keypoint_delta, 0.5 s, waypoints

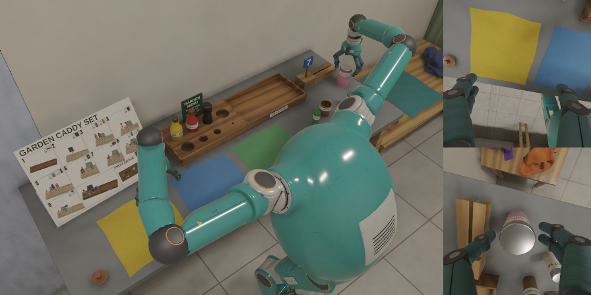R 560 1170 1533, 1 100 0, 79 -1 -62, 71, tips 0 -45 145, 12 44 146, -12 44 147. L -196 1049 767, 0 100 1, 71 0 70, 126, tips 0 75 145, 12 -74 147, -12 -74 147. Base. Camera 2074, 0 74 67, 100 0 0

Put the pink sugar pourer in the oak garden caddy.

R500510499497499505504499499t500500500i500500500m500500500 L499500501502500498502500498 B500500500
